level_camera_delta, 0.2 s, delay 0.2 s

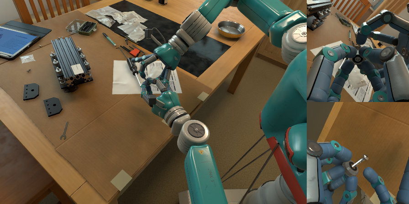R 6 430 482, -64 66 -38, 57 75 34, 26, tips 0 -20 111, 95 0 110, 0 20 111, -92 0 113. L 18 426 460, -51 -2 86, 5 -100 1, 14, tips 0 11 123, 12 0 123, 0 -16 122, -16 0 123. Camera 602, 5 74 67, 100 -7 0

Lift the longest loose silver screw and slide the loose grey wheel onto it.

R499500500496495498499t500500500i502500498m500500500r496500496 L500500500500500500486t501493496i489498494m504514493r513496493
